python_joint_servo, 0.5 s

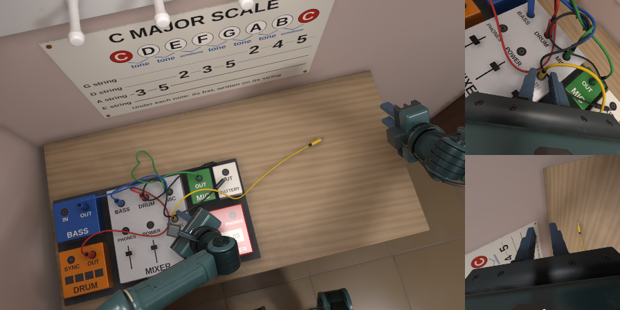R joints 106 54 -96 107 -116 67 -38, 584 -239 232, 70 1 -71, -70 -12 -70, 26. L joints 106 44 -123 121 -131 88 -55, 485 275 84, 53 46 -71, 66 -75 1, 24. Torso joints 386. Base. Camera 347 155 1039, 27 -5 -96, -23 -97 -1
right.servo_j([1.855, 0.939, -1.678, 1.864, -2.019, 1.176, -0.664])
right.gripper.move(0.026)
left.servo_j([1.853, 0.774, -2.152, 2.110, -2.286, 1.543, -0.965])
left.gripper.move(0.024)
torso.move(0.386)
base.move(0.000, 0.000, 0.000)

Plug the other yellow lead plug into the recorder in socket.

left.servo_j([1.861, 0.775, -2.146, 2.125, -2.277, 1.554, -0.961])
left.gripper.move(0.028)
